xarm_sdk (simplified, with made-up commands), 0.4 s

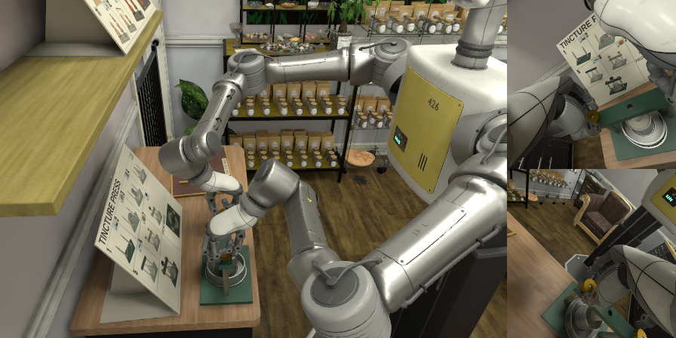R 553 -104 926, 0 0 -100, -99 -16 0, 25, tips 15 28 135, 26 69 136, 6 69 136, -11 44 71. L 568 46 925, 0 1 -100, -99 -12 0, 24, tips 15 -29 135, 26 -69 136, 6 -69 136, -11 -43 71. Base. Camera 611 691 1600, -14 -82 -56, -99 15 2
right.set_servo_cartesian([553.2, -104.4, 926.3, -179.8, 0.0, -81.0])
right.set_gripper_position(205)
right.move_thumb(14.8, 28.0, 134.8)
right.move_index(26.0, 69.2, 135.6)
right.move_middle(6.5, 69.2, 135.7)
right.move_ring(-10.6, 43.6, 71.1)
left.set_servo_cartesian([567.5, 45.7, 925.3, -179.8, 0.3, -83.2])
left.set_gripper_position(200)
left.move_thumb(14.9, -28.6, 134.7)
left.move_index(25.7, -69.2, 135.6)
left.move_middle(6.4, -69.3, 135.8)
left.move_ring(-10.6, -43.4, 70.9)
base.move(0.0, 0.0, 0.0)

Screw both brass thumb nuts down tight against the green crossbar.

right.set_servo_cartesian([553.9, -103.2, 925.5, -179.9, -0.2, -116.5])
right.set_gripper_position(61)
right.move_thumb(16.7, 44.1, 130.6)
right.move_index(24.7, 62.1, 133.9)
right.move_middle(6.5, 61.7, 132.5)
right.move_ring(-10.6, 43.5, 68.1)
left.set_servo_cartesian([567.0, 45.4, 925.0, -180.5, -0.1, -117.8])
left.set_gripper_position(63)
left.move_thumb(16.0, -44.9, 129.5)
left.move_index(24.4, -64.8, 133.3)
left.move_middle(6.3, -64.8, 132.9)
left.move_ring(-10.6, -43.4, 67.9)
